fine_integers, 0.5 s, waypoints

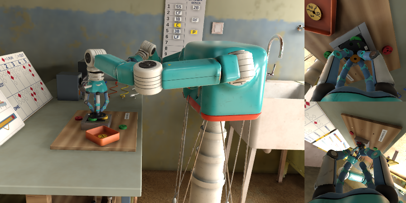R 427 -173 194, 58 59 -57, -67 74 7, 35, tips 0 -24 123, 24 0 123, 0 24 123, -24 0 123. L 547 73 89, -1 1 -100, 98 19 -1, 18, tips 0 16 123, 16 0 122, 0 -16 123, -16 0 123. Base. Camera 457 1114 431, -13 -95 -28, -99 12 5
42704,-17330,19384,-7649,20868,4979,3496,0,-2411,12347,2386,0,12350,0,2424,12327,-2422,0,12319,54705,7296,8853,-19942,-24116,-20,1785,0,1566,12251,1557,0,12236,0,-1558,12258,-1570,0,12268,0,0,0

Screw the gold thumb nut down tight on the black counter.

42700,-17315,19405,-7649,20867,4979,3466,0,-2342,12345,2397,0,12345,0,2435,12323,-2384,0,12317,54671,7273,8810,-29512,-10744,160,282,0,266,11595,-253,0,11285,0,255,11301,332,0,11223,-1,0,1
